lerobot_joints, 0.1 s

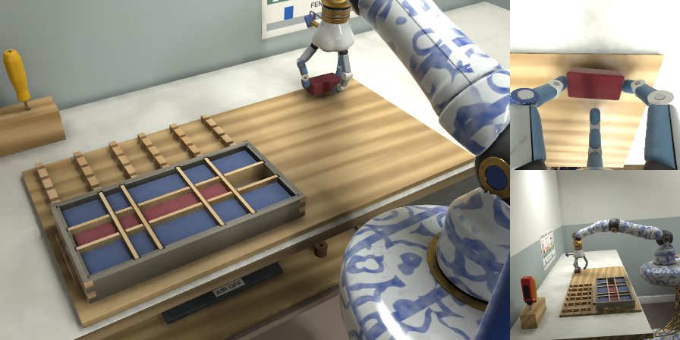R joints 1 67 -40 52 39 72 86, 656 -181 848, 0 1 -100, -49 -87 0, 70, tips 0 -51 147, 39 28 146, -26 15 144. Torso joints 506. Base. Camera -208 515 1427, 69 -40 -60, -50 -87 0
{"j1.pos": 0.7, "j2.pos": 66.7, "j3.pos": -40.4, "j4.pos": 52.4, "j5.pos": 39.0, "j6.pos": 72.1, "j7.pos": 85.6, "grip.pos": 49, "thumb_x.pos": 0.0, "thumb_y.pos": -51.1, "thumb_z.pos": 146.7, "index_x.pos": 38.9, "index_y.pos": 28.3, "index_z.pos": 146.4, "middle_x.pos": -25.8, "middle_y.pos": 14.9, "middle_z.pos": 143.9, "t1.pos": 506.0, "forward.pos": 0.0, "left.pos": 0.0, "turn_left.pos": 0.0}

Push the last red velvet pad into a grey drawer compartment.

{"j1.pos": -0.2, "j2.pos": 63.3, "j3.pos": -41.0, "j4.pos": 53.6, "j5.pos": 37.8, "j6.pos": 74.3, "j7.pos": 86.0, "grip.pos": 41, "thumb_x.pos": 0.0, "thumb_y.pos": -44.1, "thumb_z.pos": 146.2, "index_x.pos": 34.9, "index_y.pos": 15.8, "index_z.pos": 145.9, "middle_x.pos": -32.0, "middle_y.pos": 18.5, "middle_z.pos": 145.5, "t1.pos": 506.0, "forward.pos": 0.0, "left.pos": 0.0, "turn_left.pos": 0.0}
